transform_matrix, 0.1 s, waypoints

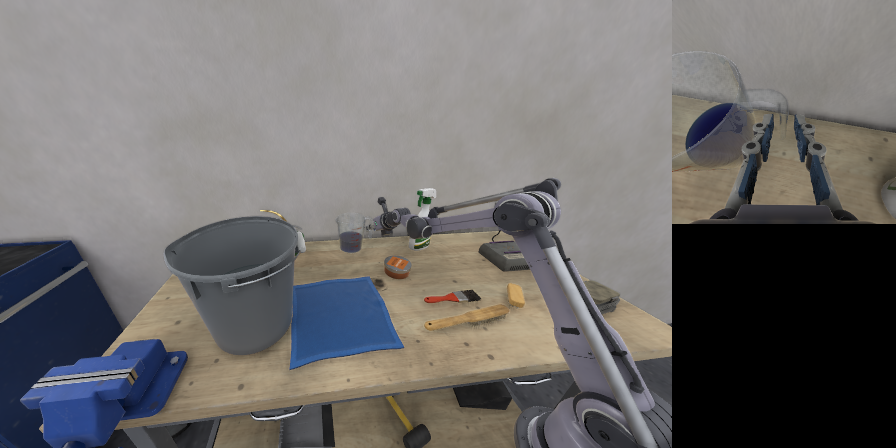R 734 -180 88, 79 -20 -58, -26 -96 -3, 28. Camera 78 430 520, 76 -49 -42, -54 -84 0
matrix: 0.553 -0.262 0.791 0.734 -0.177 -0.965 -0.196 -0.180 0.814 -0.032 -0.580 0.088; gripper: 0.028

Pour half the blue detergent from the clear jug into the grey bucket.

matrix: 0.551 -0.262 0.792 0.743 -0.176 -0.965 -0.196 -0.183 0.815 -0.032 -0.578 0.086
